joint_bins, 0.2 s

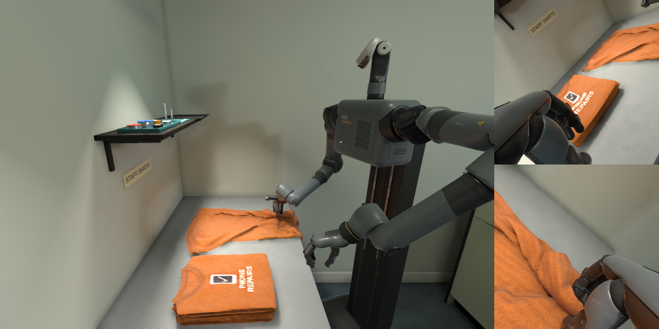R joints -17 15 -25 95 -22 -96 129, 324 -322 44, 1 1 -100, -25 -97 -1, 26, tips 17 25 124, 25 68 125, 6 68 125, -14 68 121. L joints 40 92 -89 113 -68 -1 141, 420 252 203, 7 -6 -100, -80 59 -9, 28, tips 17 -24 124, 26 -69 125, 6 -69 125, -15 -69 121. Torso joints 870. Base. Camera 808 785 722, -26 -92 -29, -96 27 -2

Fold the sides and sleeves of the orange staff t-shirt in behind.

128 126 127 137 126 119 125 70 128 128 128 128 128 128 128 128 128 128 128 128 128 128 128 128 128 128 128 75 128 128 128 128 128 128 128 128 128 128 128 128 128 128 128 128
